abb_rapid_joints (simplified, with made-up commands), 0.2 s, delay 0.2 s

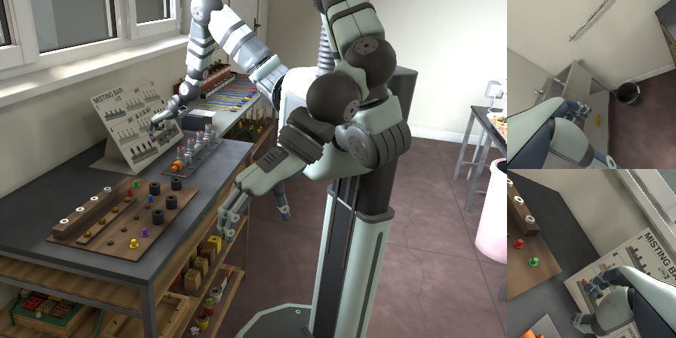R joints 144 27 -57 123 -34 20 -26, 351 -518 139, 3 -2 -100, 87 -49 3, 34, tips 13 16 105, 20 63 106, 5 62 105, -8 34 55. L joints 160 -14 -62 125 -56 -16 -18, 407 352 344, 0 0 -100, -100 0 0, 81, tips 13 10 103, 18 -89 104, 3 -89 105, -11 -90 102. Torso joints 709. Base. Camera 631 789 662, -40 -81 -43, -91 42 5
T_ROB_R: MoveAbsJ [144.3,27.0,-56.5,122.9,-33.6,20.0,-26.1], v10, fine, tool0;
T_ROB_R: g_MoveTo 33.9;
T_ROB_R: Set_thumb [12.7,16.0,104.5];
T_ROB_R: Set_index [19.8,62.7,105.5];
T_ROB_R: Set_middle [5.3,62.3,104.8];
T_ROB_R: Set_ring [-8.3,34.0,55.2];
T_ROB_L: MoveAbsJ [160.2,-14.1,-61.5,125.1,-56.2,-15.8,-17.6], v10, fine, tool0;
T_ROB_L: g_MoveTo 80.6;
T_ROB_L: Set_thumb [12.6,10.3,103.3];
T_ROB_L: Set_index [17.8,-89.0,104.3];
T_ROB_L: Set_middle [3.4,-89.5,105.3];
T_ROB_L: Set_ring [-10.6,-90.1,102.1];
Set_torso [709.3];
Set_base [0.0,0.0,0.0];

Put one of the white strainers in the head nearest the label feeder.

T_ROB_R: MoveAbsJ [137.3,20.7,-41.9,116.5,-29.3,18.2,-21.2], v300, fine, tool0;
T_ROB_R: g_MoveTo 33.8;
T_ROB_R: Set_thumb [13.0,16.5,104.6];
T_ROB_R: Set_index [19.8,62.8,105.5];
T_ROB_R: Set_middle [5.3,62.4,104.7];
T_ROB_R: Set_ring [-8.2,34.0,54.5];
